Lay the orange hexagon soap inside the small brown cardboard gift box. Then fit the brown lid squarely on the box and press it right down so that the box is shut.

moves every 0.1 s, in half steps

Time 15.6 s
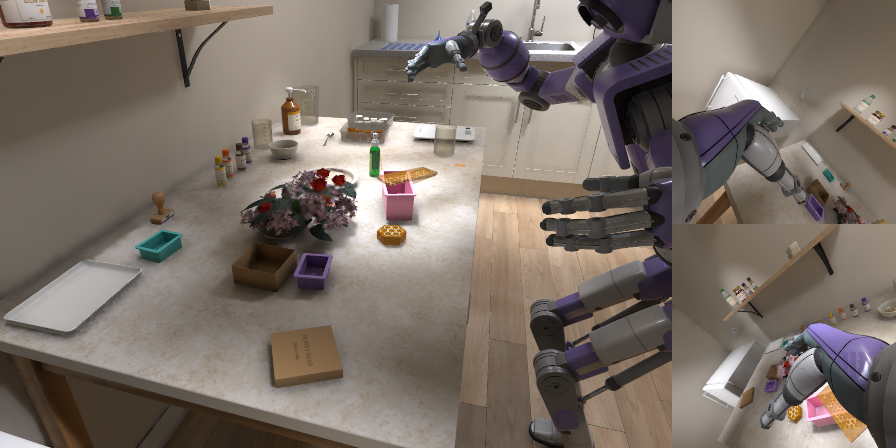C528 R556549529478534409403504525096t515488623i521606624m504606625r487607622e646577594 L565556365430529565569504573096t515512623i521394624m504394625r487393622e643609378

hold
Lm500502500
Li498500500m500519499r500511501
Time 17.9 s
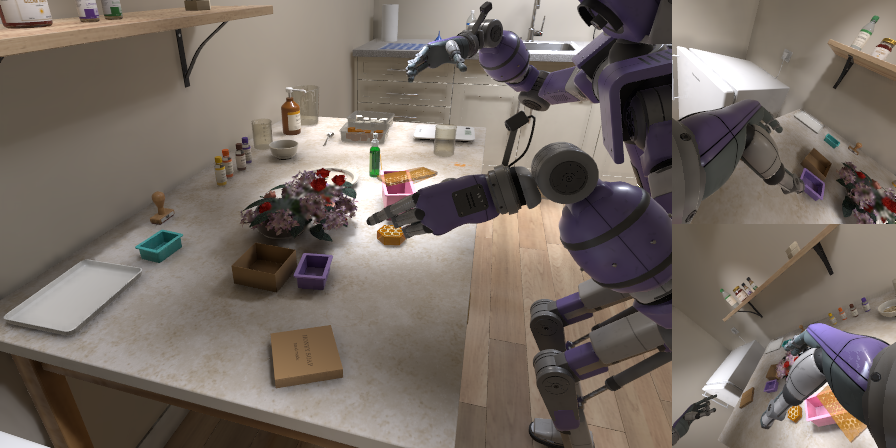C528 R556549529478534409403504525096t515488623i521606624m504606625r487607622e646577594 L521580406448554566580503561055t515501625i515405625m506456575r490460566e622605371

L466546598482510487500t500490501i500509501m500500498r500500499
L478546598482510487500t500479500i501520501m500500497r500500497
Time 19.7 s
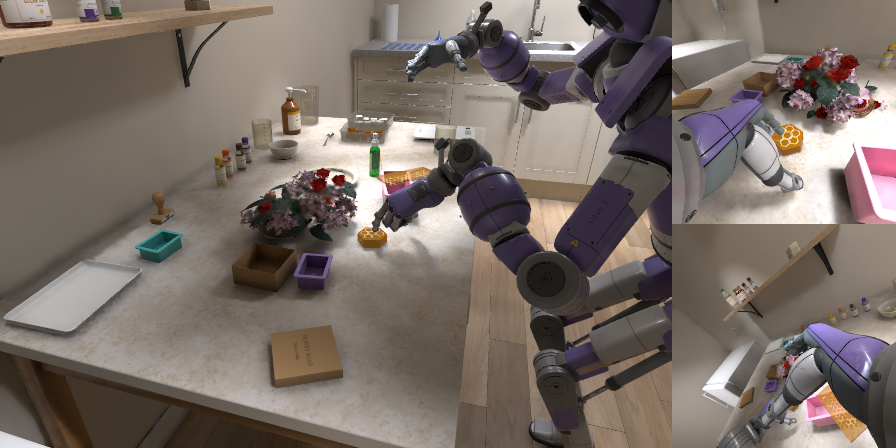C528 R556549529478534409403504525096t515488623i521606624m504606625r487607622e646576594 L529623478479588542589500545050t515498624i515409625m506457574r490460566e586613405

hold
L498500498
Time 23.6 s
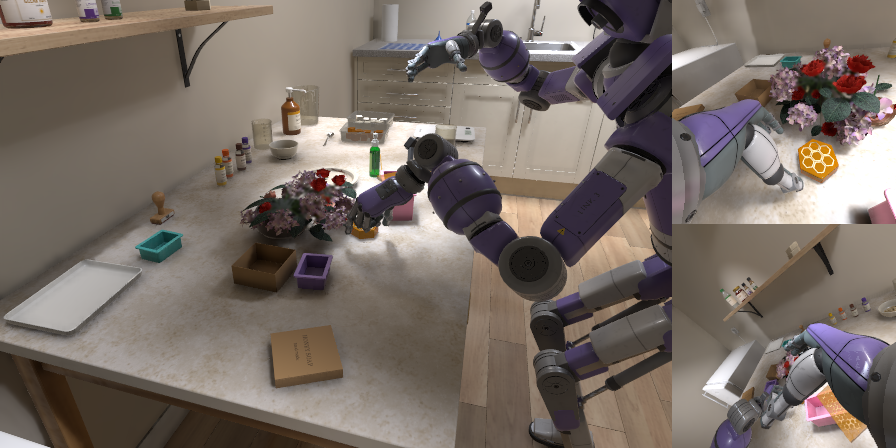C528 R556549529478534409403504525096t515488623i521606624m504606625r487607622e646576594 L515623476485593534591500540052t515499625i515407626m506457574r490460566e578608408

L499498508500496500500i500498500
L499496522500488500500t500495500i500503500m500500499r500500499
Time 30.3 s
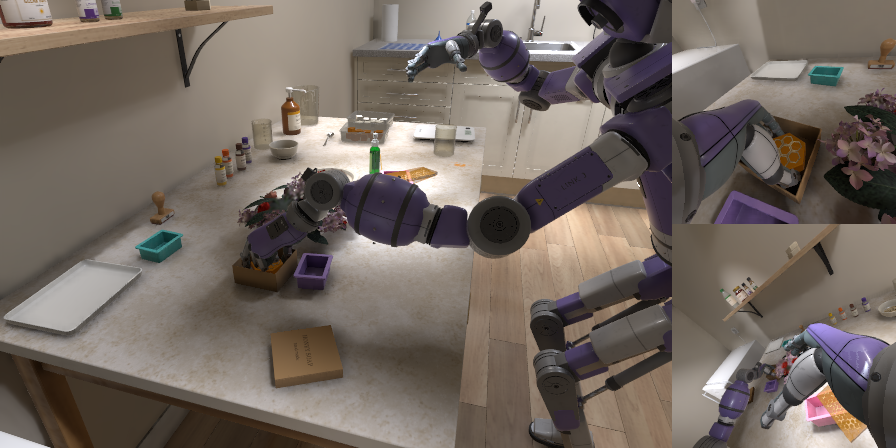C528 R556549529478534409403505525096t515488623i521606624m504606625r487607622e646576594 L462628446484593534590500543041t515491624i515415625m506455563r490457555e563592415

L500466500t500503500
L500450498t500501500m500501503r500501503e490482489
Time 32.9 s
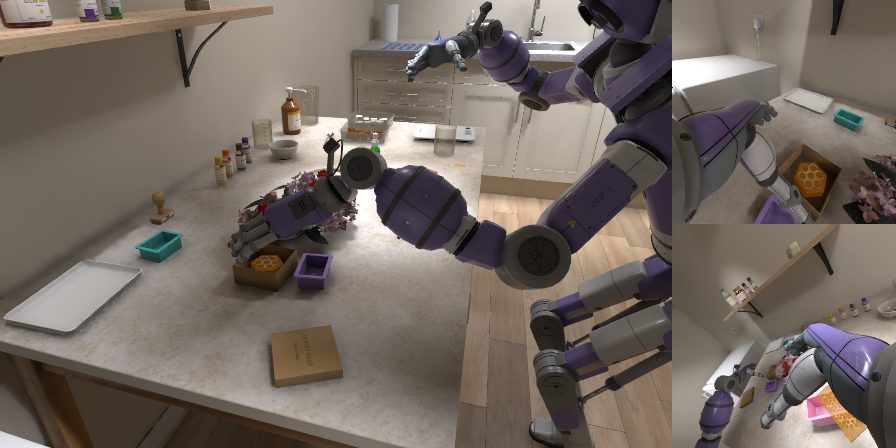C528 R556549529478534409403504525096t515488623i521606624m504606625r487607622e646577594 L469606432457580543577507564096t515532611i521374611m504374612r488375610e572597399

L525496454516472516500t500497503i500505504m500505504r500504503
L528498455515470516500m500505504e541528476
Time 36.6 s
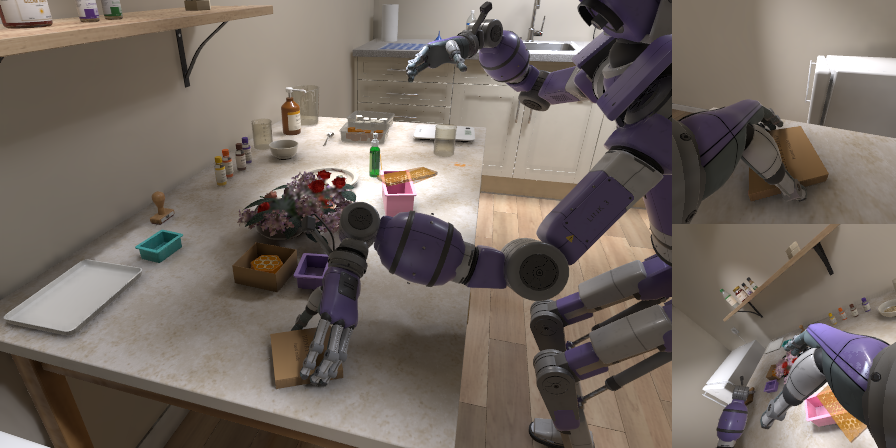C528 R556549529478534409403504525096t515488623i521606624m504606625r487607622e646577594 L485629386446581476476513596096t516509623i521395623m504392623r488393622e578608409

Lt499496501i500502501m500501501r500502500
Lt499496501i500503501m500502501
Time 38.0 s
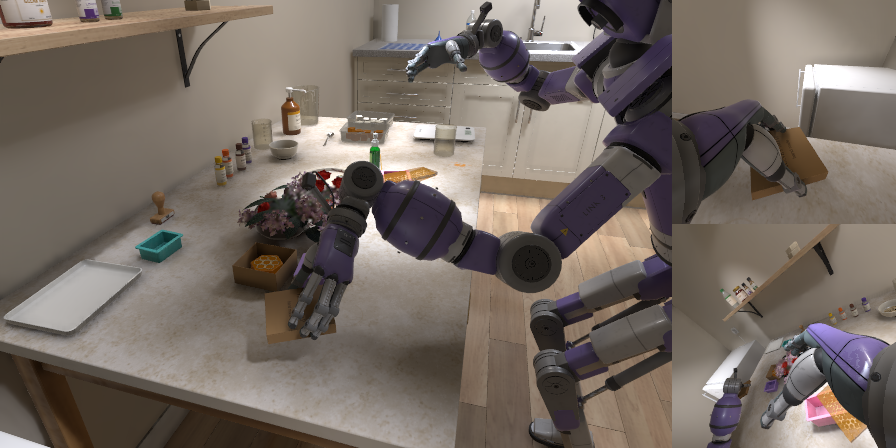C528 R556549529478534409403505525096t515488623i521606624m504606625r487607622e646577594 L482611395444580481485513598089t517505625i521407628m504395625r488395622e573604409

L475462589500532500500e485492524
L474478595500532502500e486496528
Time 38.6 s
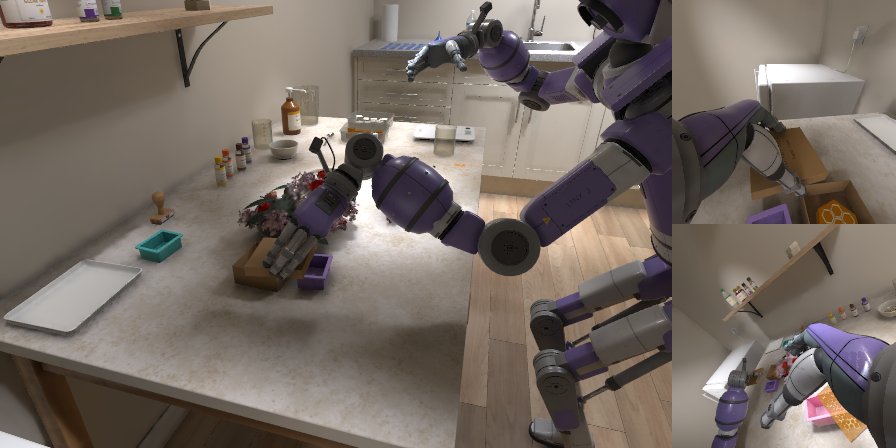C528 R556549529478534409403504525096t515488623i521606624m504606625r487607622e646577594 L473607425440580502520512597090t516506625i521406628m504395625r488395622e569602419

L462530586500522502500
L463536578500516500500
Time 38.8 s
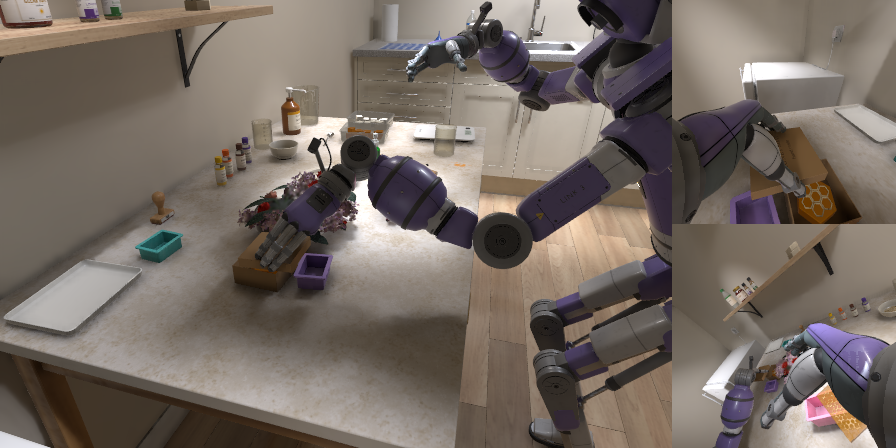C528 R556549529478534409403504525096t515488623i521606624m504606625r487607622e646577594 L469610435440580507529513595090t515506625i521406628m504395625r488395622e568602423

L469534561500510500500
L476528544
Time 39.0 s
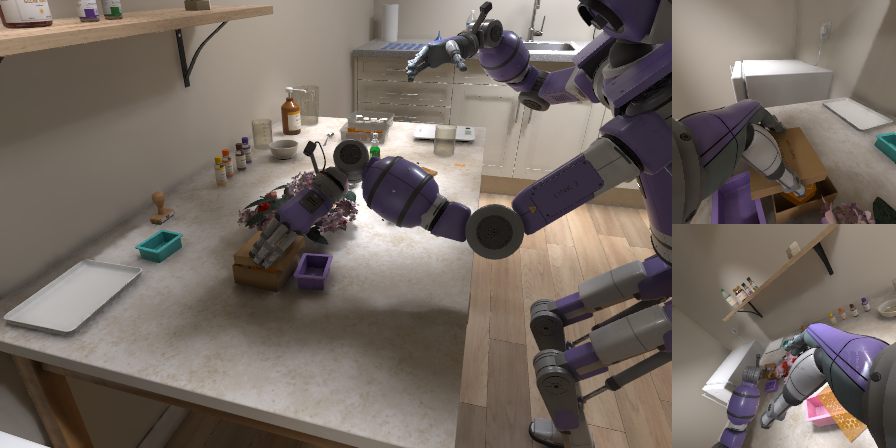C528 R556549529478534409403505525096t515488623i521606624m504606625r487607622e646577594 L465614442441580510533513594090t515506625i521406628m504395625r488395622e567600428

L485520522
L490512514
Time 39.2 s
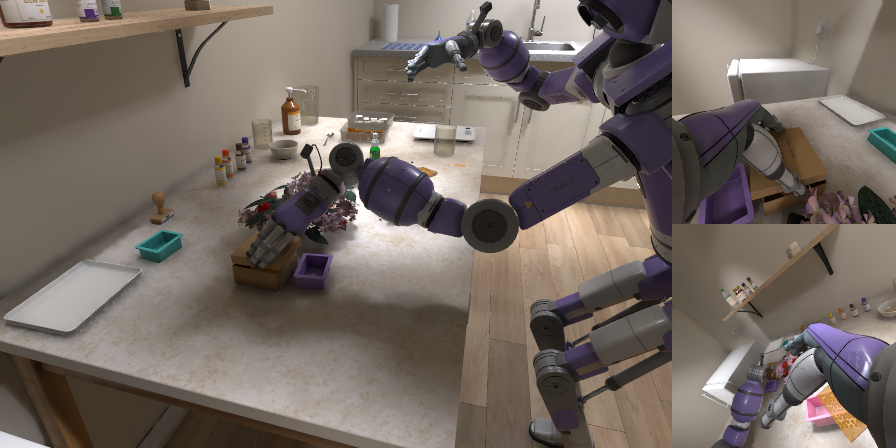C528 R556549529478534409403504525096t515488623i521606624m504606625r487607622e646577594 L463616445441580510533513594090t515506625i521406628m504395625r488395622e566599431

hold
hold
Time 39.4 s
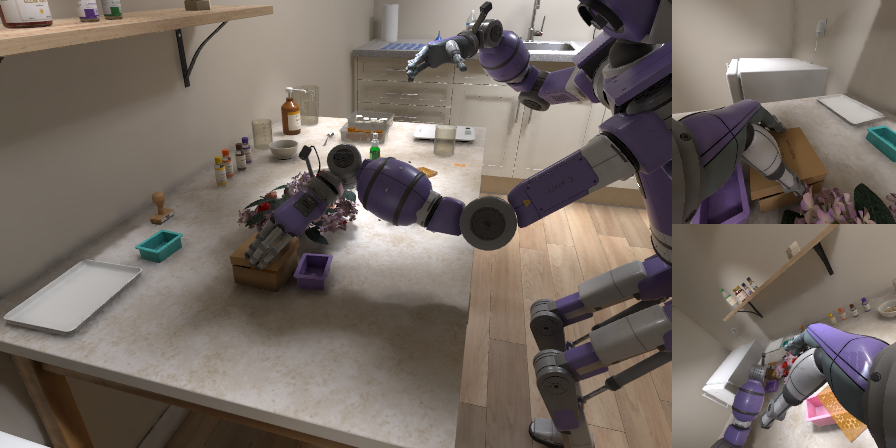C528 R556549529478534409403504525096t515488623i521606624m504606625r487607622e646577594 L462617445440580510533513594090t515506625i521406628m504395625r488395622e566599432

hold
L500502500500500502500t500489502i499495498m501509501r500504501
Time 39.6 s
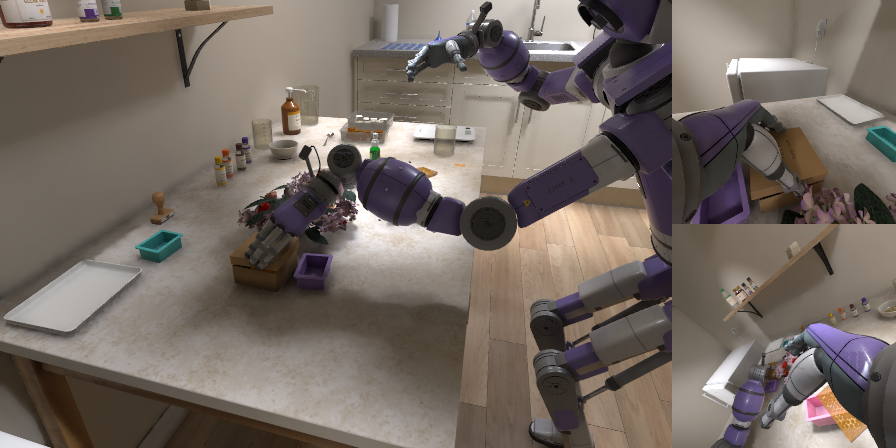C528 R556549529478534409403504525096t515488623i521606624m504606625r487607622e646577594 L463617445440580510533513594090t515506625i521406628m504395625r488395622e566599432

L498504502501500506500
L498506502501500508500
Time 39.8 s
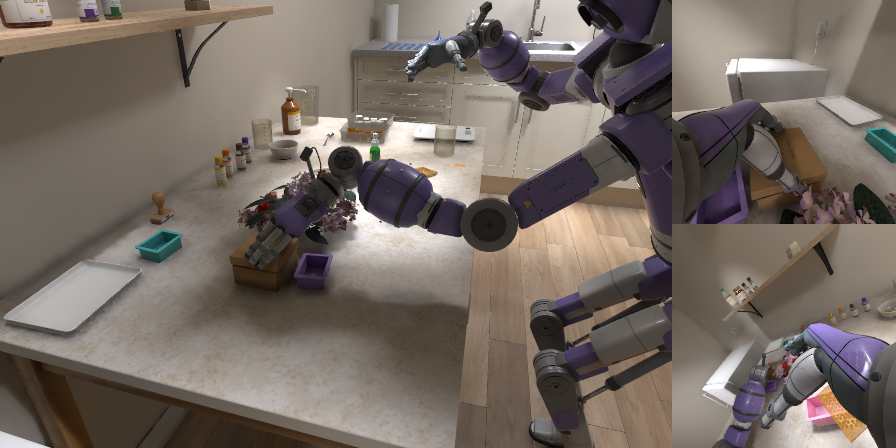C528 R556549529478534409403505525096t515488623i521606624m504606625r487607622e646577594 L462617446438578510532513594090t516506625i520406627m504395625r487395622e566599431

L498506502501500506500
L498506500501500504500
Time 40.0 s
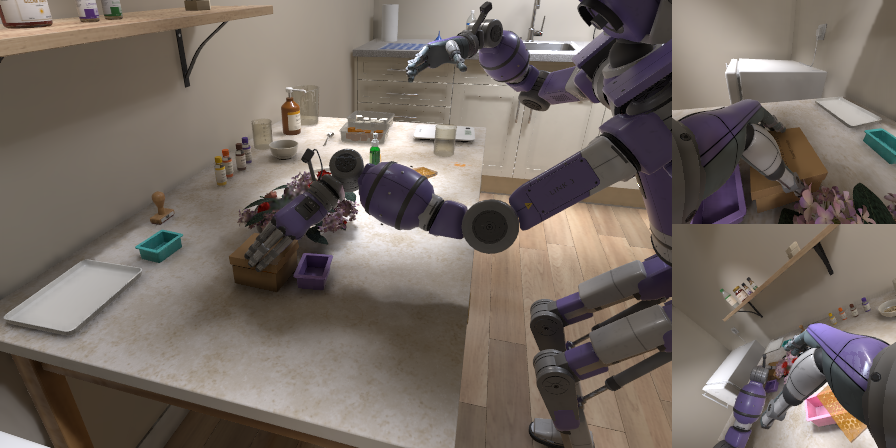C528 R556549529478534409403505525096t515488623i521606624m504606625r487607622e646577594 L462618446437577510532514594090t516506625i520406627m504395625r487395622e567600431

L498506500
L500508500
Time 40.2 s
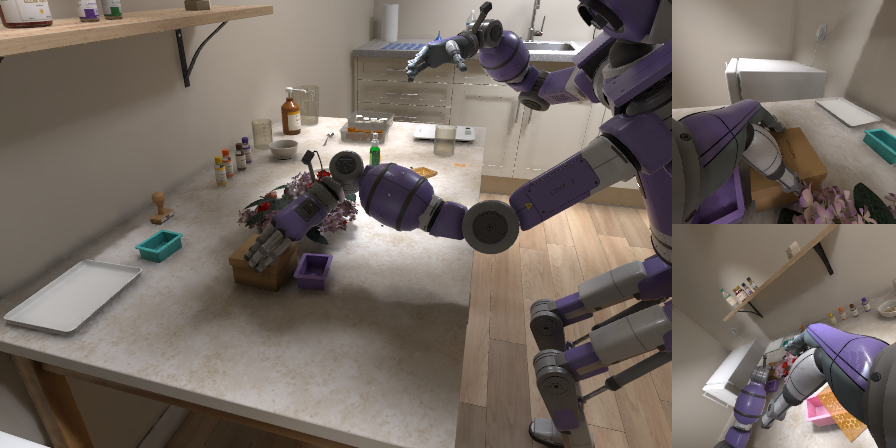C528 R556549529478534409403504525096t515488623i521606624m504606625r487607622e646577594 L462618446436576511532514594090t516506625i520406627m504395625r487395622e567600431

L500510500
L500512500
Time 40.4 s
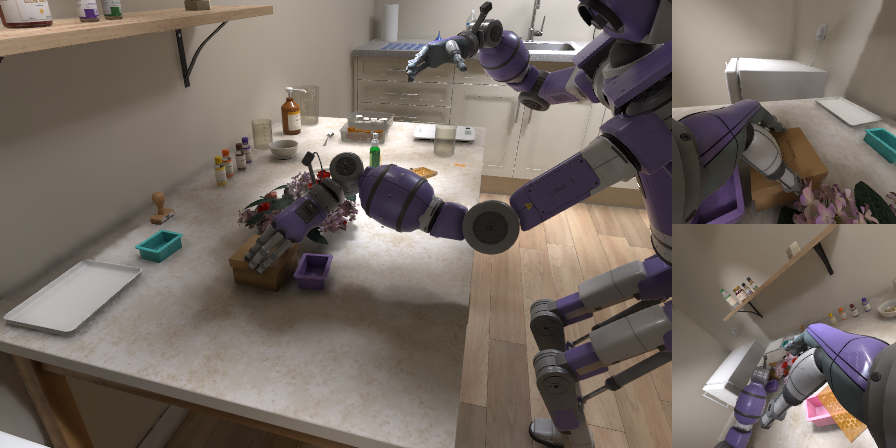C528 R556549529478534409403504525096t515488623i521606624m504606625r487607622e646577594 L462619446436576511532514594090t517506625i520406627m504395625r487395622e567601431

L500514500t497489502r500505501
L500514500
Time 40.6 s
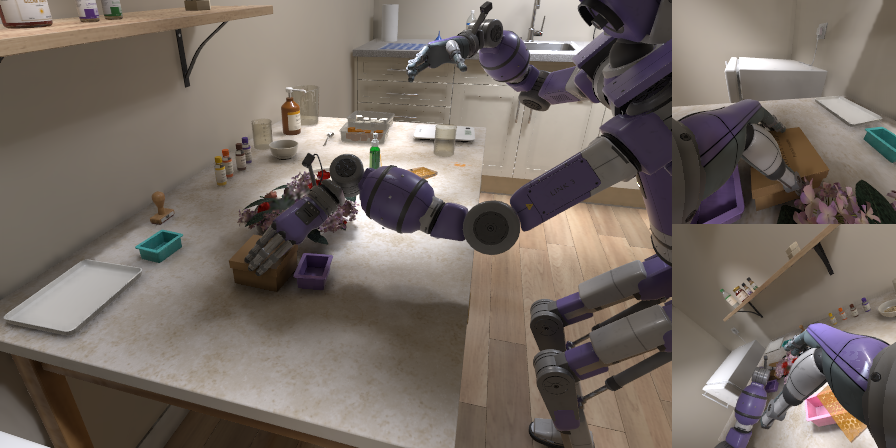C528 R556549529478534409403504525096t515488623i521606624m504606625r487607622e646577594 L462620446436576511532513594091t518506625i520406627m504395625r487396622e567601431

L500516500t495490502i500496499
L500518500e499500496
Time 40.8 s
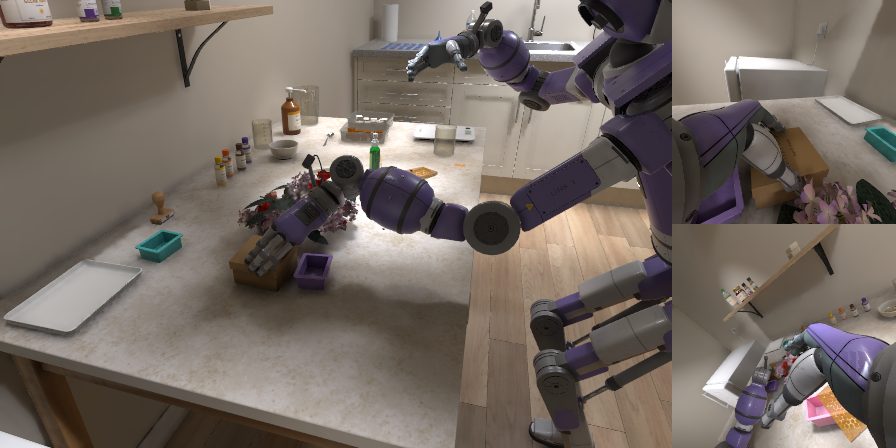C528 R557549529478534409403504525096t515488623i521606624m504606625r487607622e646577594 L462620446436576511532513594092t518507625i520405627m504395625r487396622e568601431

L500520500
L498502500500500500500t493489502r501504501
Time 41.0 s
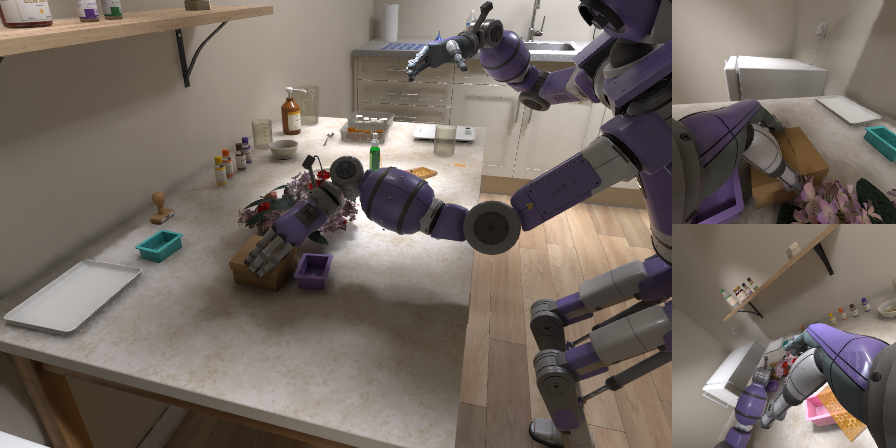C528 R557549529478534409403504525096t515488623i521606624m504606625r487607622e646577594 L462621446436576512532513594092t519507625i520404627m504394625r487395622e567601431

L500500500
Lt492489501m502509501
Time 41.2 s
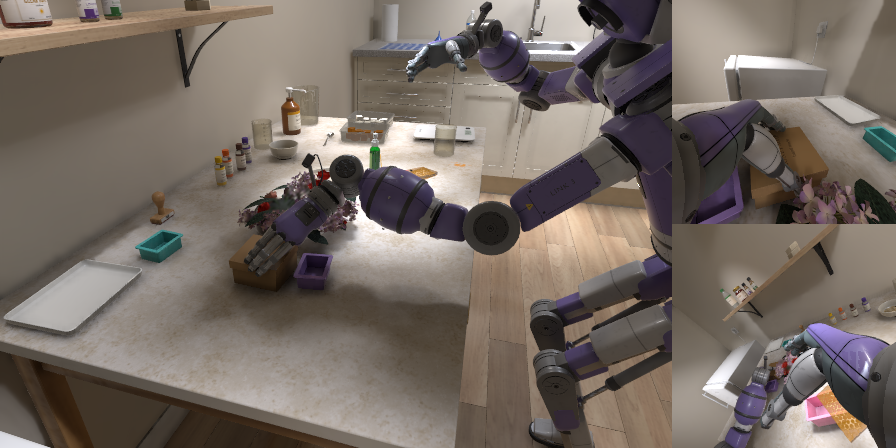C528 R556549529478534409403505525096t515488623i521606624m504606625r487607622e646577594 L462620446436576512532512594092t516507625i520404627m504394625r487395622e567601431

hold
Lt496490502
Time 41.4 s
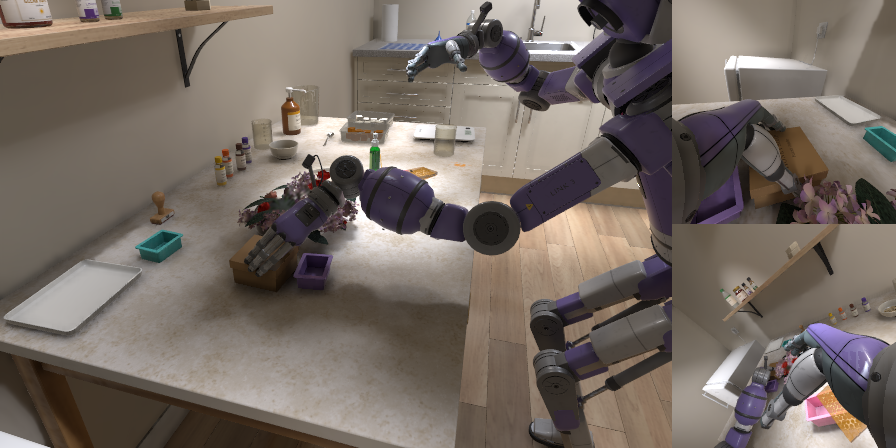C528 R556549529478534409403504525096t515488623i521606624m504606625r487607622e646577594 L462620446436576512532513594091t514506625i521404627m504395625r487395622e567601431

Lt498490502m501509501r501505501
hold
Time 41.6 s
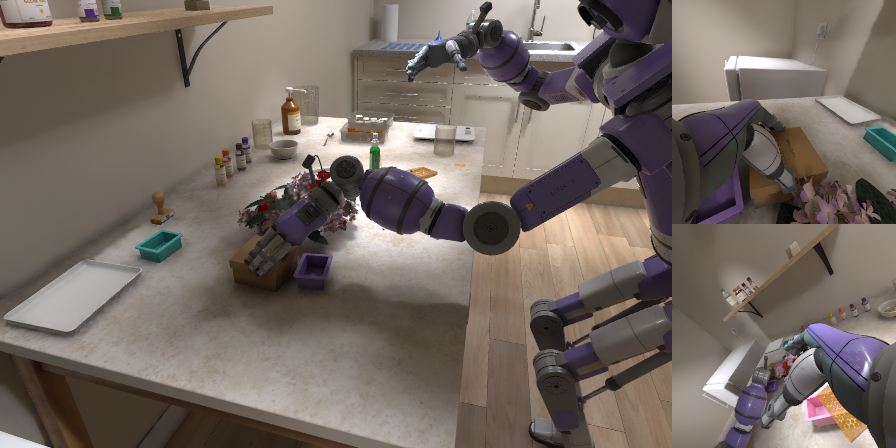C528 R556549529478534409403504525096t515488623i521606624m504606625r487607622e646577594 L462621446436576511532513594092t514507625i521404627m505395625r488395622e567601431

L500502500496498499500t499484503i500499500m500509501
L500502500493498497500t500484503m500510501
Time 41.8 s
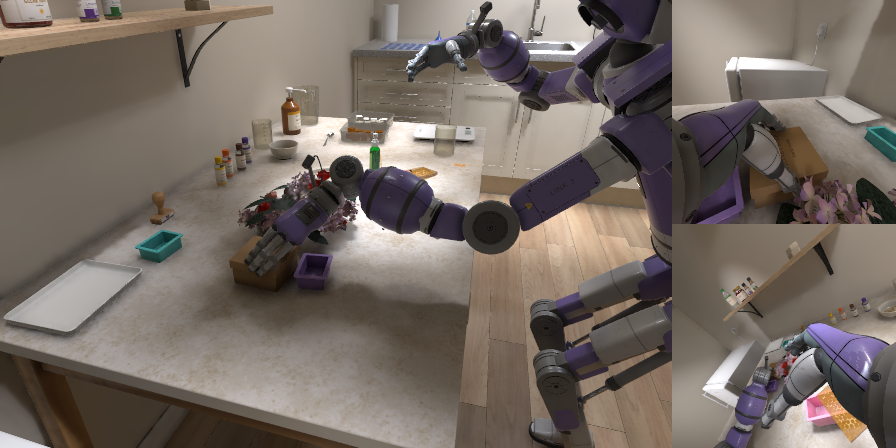C528 R556549529478534409403504525096t515488623i521606624m504606625r487607622e646577594 L462621446436577510532514594092t514507625i521404627m504395625r488395621e567601431

L498504502493500495500
L498504502491500495500r500506502
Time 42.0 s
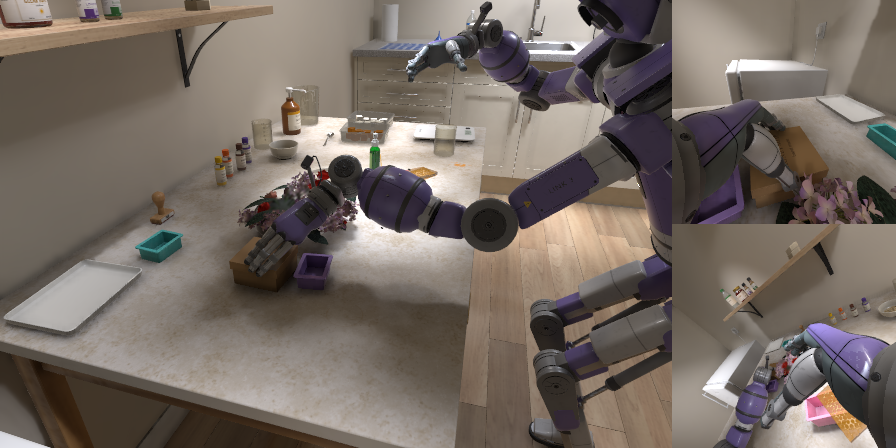C528 R556549529478534409403504525096t515488623i521606624m504606625r487607622e646577594 L462621446438578508532516593092t515506625i521403627m504395625r488395621e567600432

L498504502
L498506500
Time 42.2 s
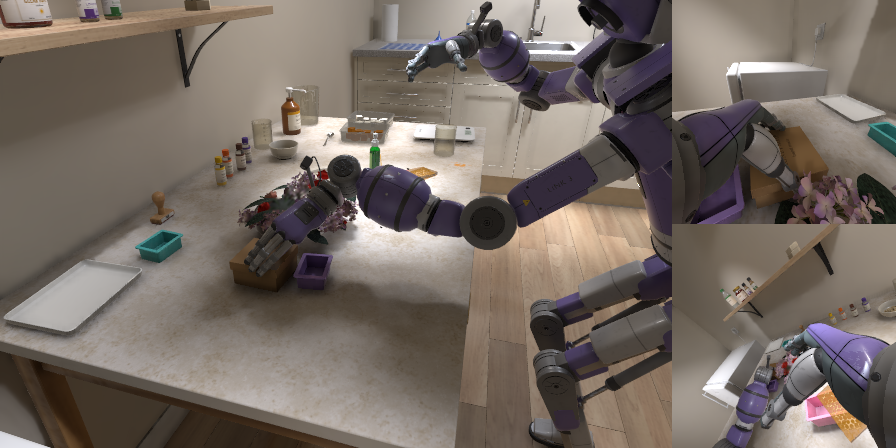C528 R556549529478534409403504525096t515488623i521606624m504606625r487607622e646577594 L462621446438579506532518593092t516506625i521403627m504394625r487395622e566599432

L500508500
L500510500
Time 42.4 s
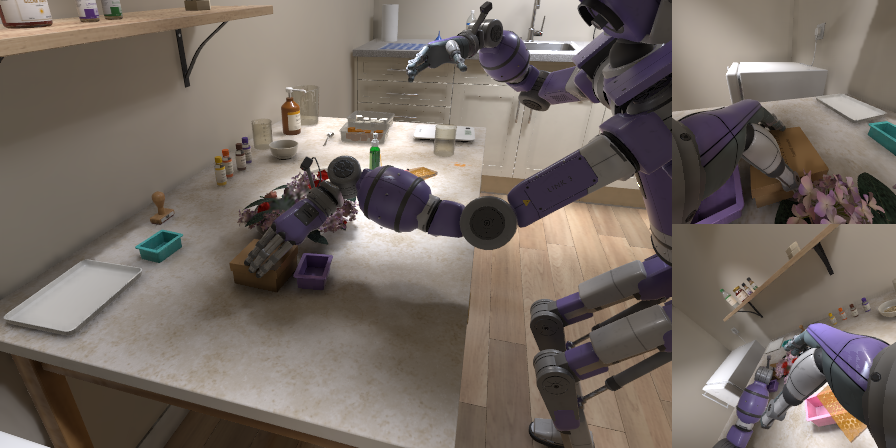C528 R556549529478534409403504525096t515488623i521606624m504606625r487607622e646577594 L462622446438578506532518593092t516506625i521403627m504394625r487395622e566599433

L500512500i500506500r500504501
L500512500
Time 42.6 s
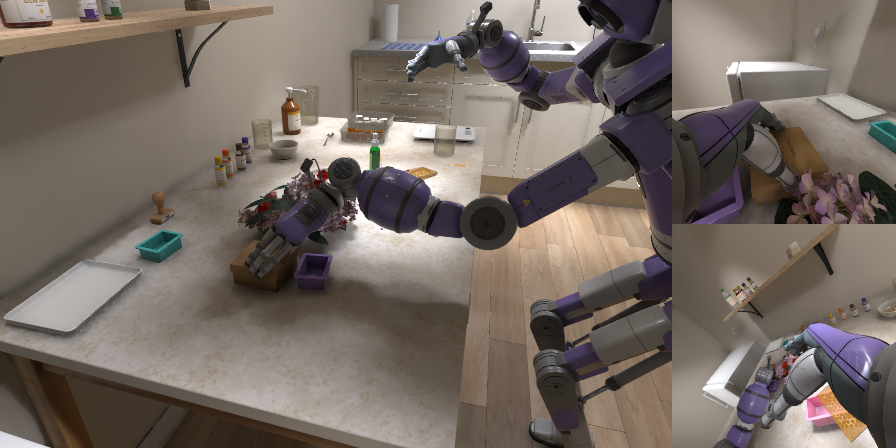C528 R556549529478534409403504525096t515488623i521606624m504606625r487607622e646577594 L462623446438578506532518593091t516506625i521406627m504395625r487395622e566599433

L500512500
L500510500i499501500r501505501
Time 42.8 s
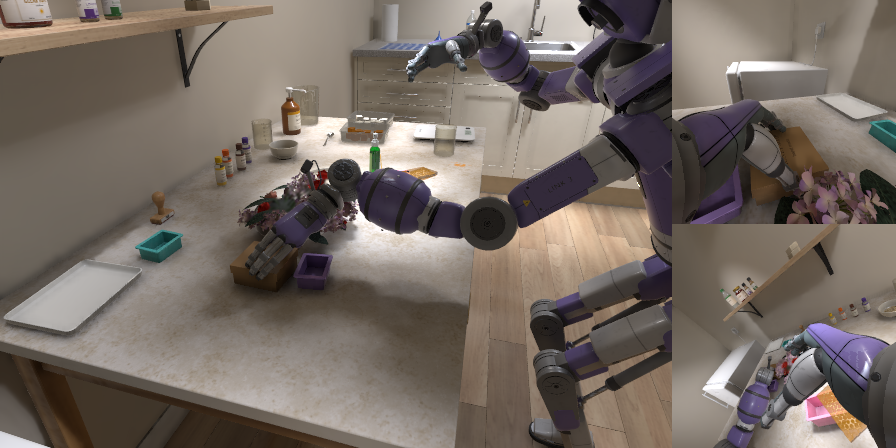C528 R556549529478534409403504525096t515488623i521606624m504606625r487607622e646577594 L462623446438578506532518593090t516506625i521406627m504394625r487395622e567600433

L500512500
L500514500
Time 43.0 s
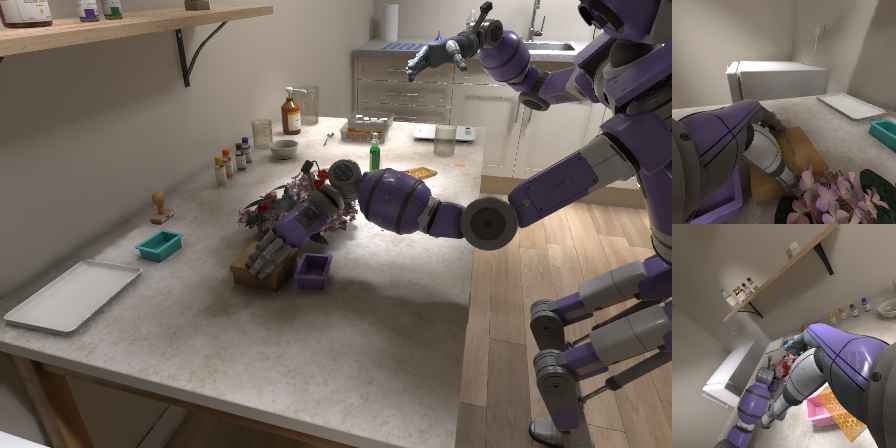C528 R557549529478534409403504525096t515488623i521606624m504606625r487607622e646577594 L462623446438578506532518593090t517505625i521406627m504394625r487395622e567600433

L500516500
L500518500
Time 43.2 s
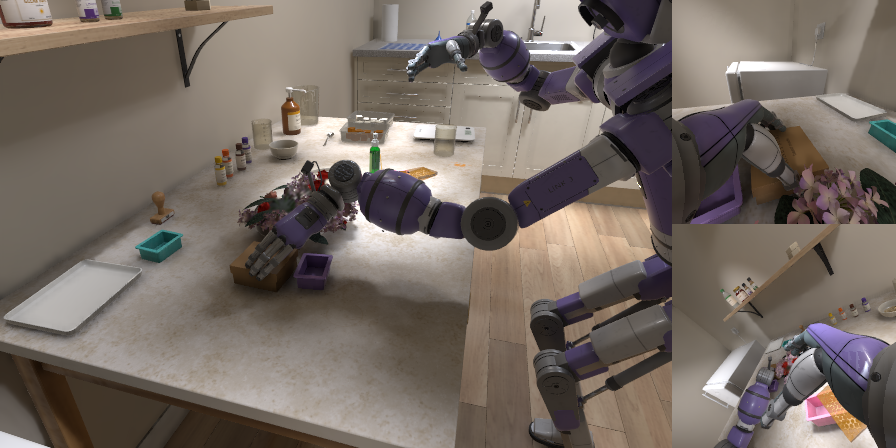C528 R557549529478534409403504525096t515488623i521606624m504606625r487607622e646577594 L462624446438578506532518593090t517505625i522406627m504394625r488395622e567600433

L500520500500500498500t496487502i499503501m501511501
L498522498
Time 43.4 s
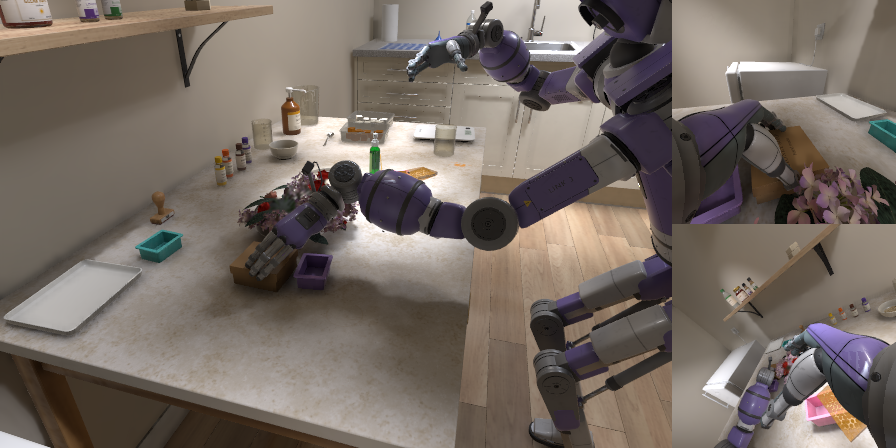C528 R557548529478534409403504525096t515488623i521606624m504606625r487607622e646577594 L462624446437578506532519593090t518505625i522405627m504394625r488394622e567600433

L498522498
L498502500500500500500
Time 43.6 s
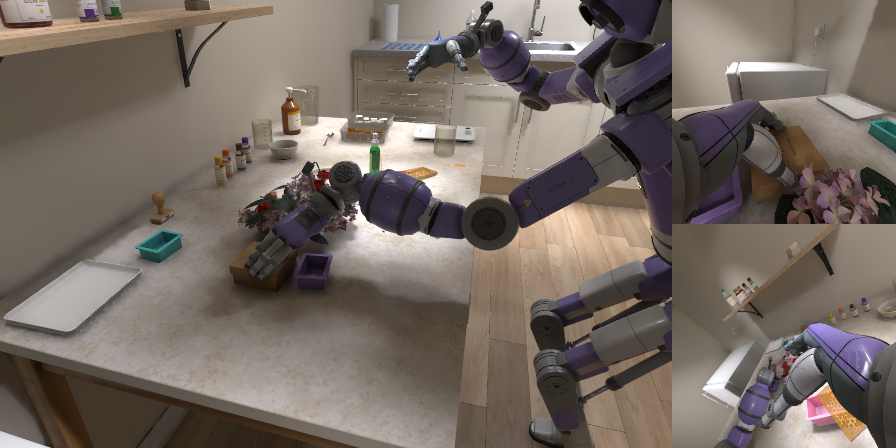C528 R557549529478534409403504525096t515488623i521606624m504606625r487607622e646577594 L462624446437578506532519593090t518505625i522406627m504394625r488394622e567600433

L498502500500500498500t494487502i498503500m502512501r500506502
hold
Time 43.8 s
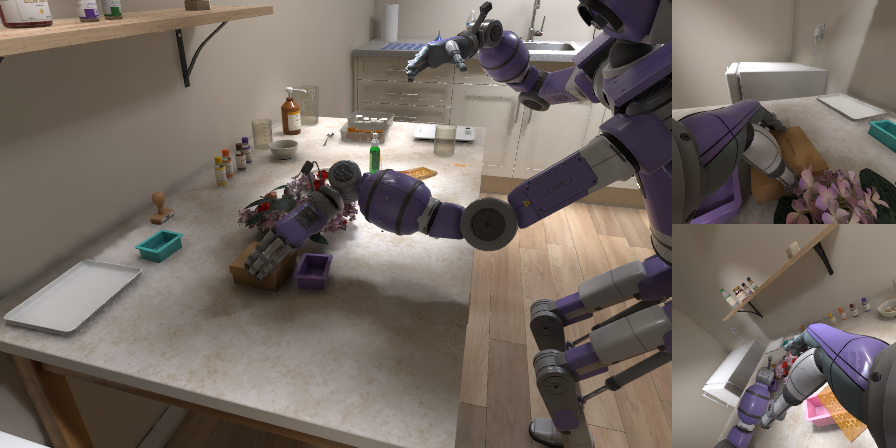C528 R556549529478534409403505525096t515488623i521606624m504606625r487607622e646577594 L462624446438578506532519593090t517505625i521406627m504394625r487395622e567600433

hold
hold
hold
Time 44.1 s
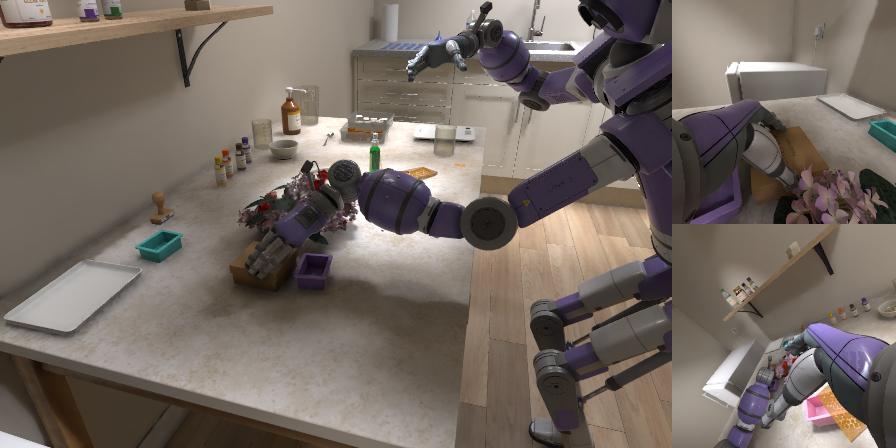C528 R556549529478534409403504525096t515488623i521606624m504606625r487607622e646577594 L462623446438578506532518593090t517505625i521406627m504394625r487395622e567600433

L500500500500500498500
L500494500
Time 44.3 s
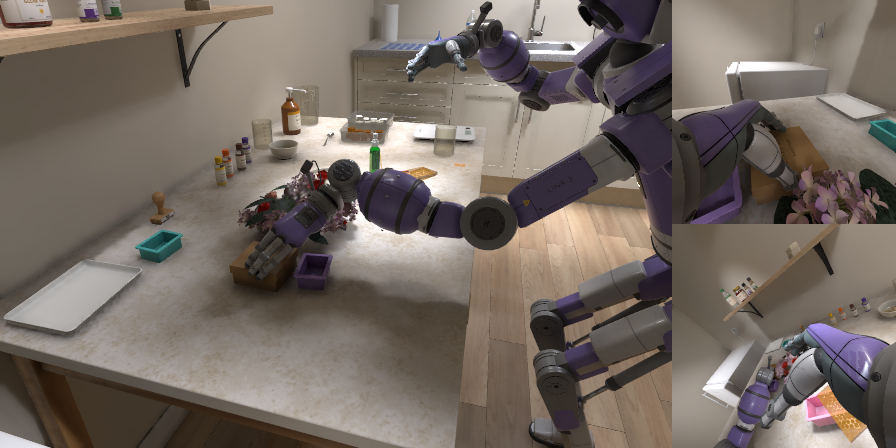C528 R556549529478534409403504525096t515488623i521606624m504606625r487607622e646577594 L462623446438579506532518593090t516506625i521406627m504394625r487395622e567600433

L500490500
L500488500
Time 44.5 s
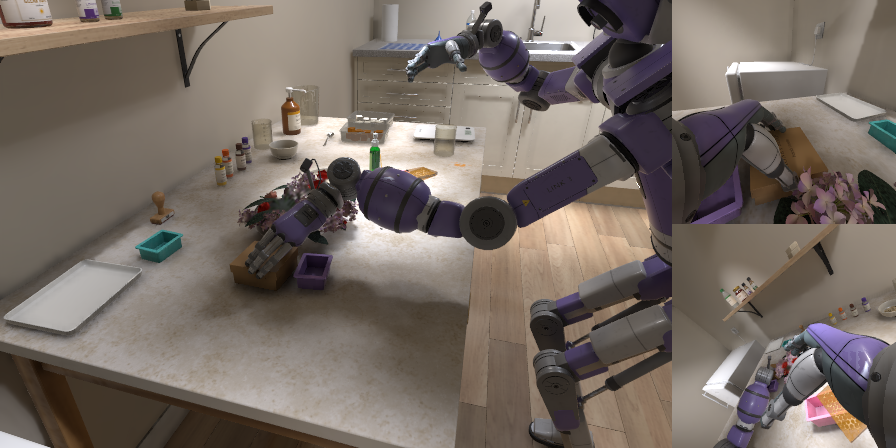C528 R556549529478534409403505525096t515488623i521606624m504606625r487607622e646577594 L462622446439579506532518593090t514506625i521407627m504394625r487395622e566599433

hold
hold
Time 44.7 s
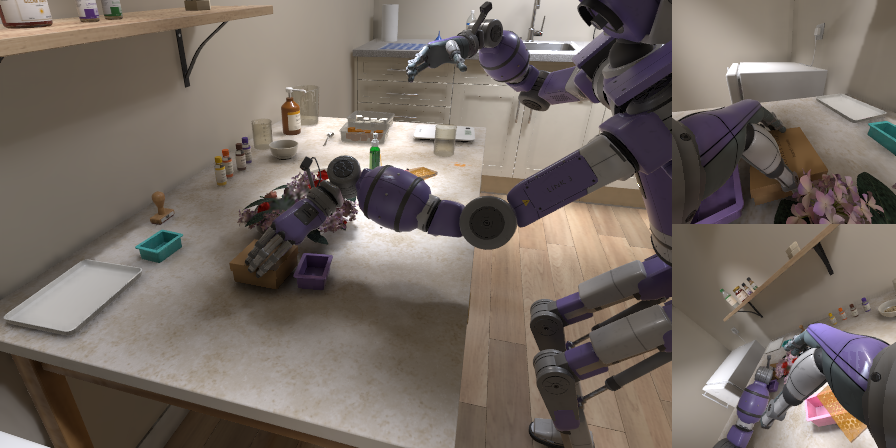C528 R556549529478534409403504525096t515488623i521606624m504606625r487607622e646577594 L462622446438579506532518593090t514506625i521407627m504394625r487395622e566599433

hold
L500504500
L500508500t499490502i500501500m500508501r501504501
